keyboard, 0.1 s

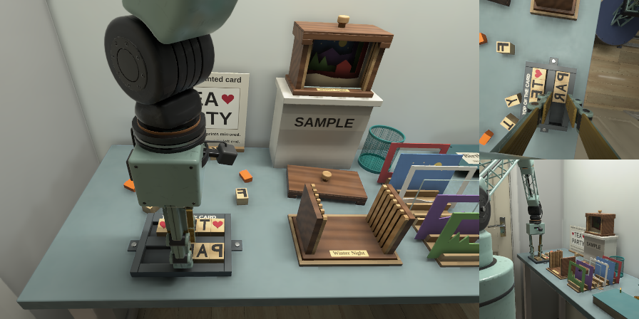R -80 427 304, 0 100 1, 4 1 -100, 40. Camera 471, 3 60 80, 100 -5 0

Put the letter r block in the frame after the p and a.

> z8
